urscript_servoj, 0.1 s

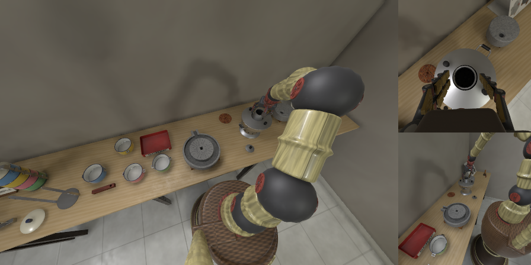R joints 31 8 35 90 0 22 1, 596 -338 238, 34 -21 -92, -52 -85 0, 80. Torso joints 245. Head -9 57. Camera 46 178 943, 53 -8 -84, -15 -99 0
servoj([0.5390, 0.1443, 0.6161, 1.5770, -0.0038, 0.3866, 0.0114])
rq_move(101)
set_torso([0.245])
set_head([-0.1494, 1.0014])

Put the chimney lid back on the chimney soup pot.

servoj([0.5393, 0.1294, 0.6040, 1.5798, -0.0028, 0.4118, 0.0103])
rq_move(159)
